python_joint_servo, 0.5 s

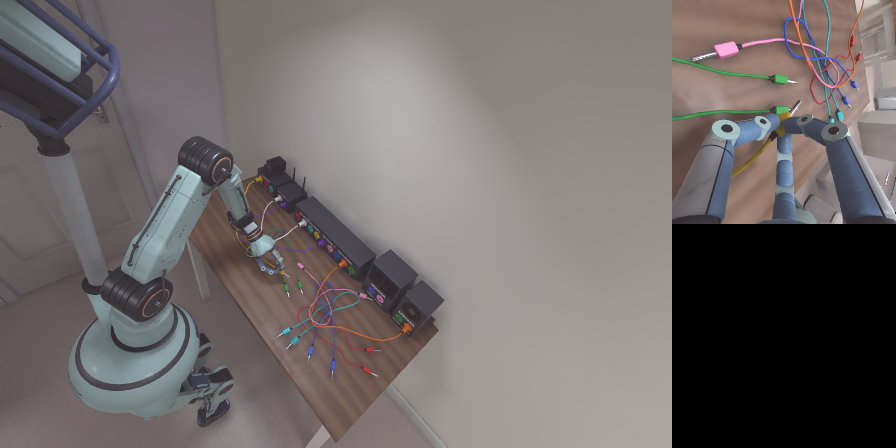R joints -21 33 123 107 -53 41, 401 -29 879, 20 -70 -69, -75 -56 35, 8, tips 0 -14 145, 7 4 143, -12 8 146. Torso joints 269. Base. Camera -31 -554 1889, 56 41 -72, 72 -67 18
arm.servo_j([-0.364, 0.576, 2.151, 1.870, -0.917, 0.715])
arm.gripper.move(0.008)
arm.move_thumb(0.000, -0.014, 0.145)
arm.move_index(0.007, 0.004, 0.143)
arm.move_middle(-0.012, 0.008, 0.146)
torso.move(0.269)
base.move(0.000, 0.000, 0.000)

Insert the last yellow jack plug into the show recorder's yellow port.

arm.servo_j([-0.389, 0.559, 2.195, 1.524, -0.904, 0.724])
arm.gripper.move(0.000)
arm.move_thumb(0.000, -0.004, 0.140)
arm.move_index(0.006, 0.003, 0.142)
arm.move_middle(-0.001, -0.004, 0.137)
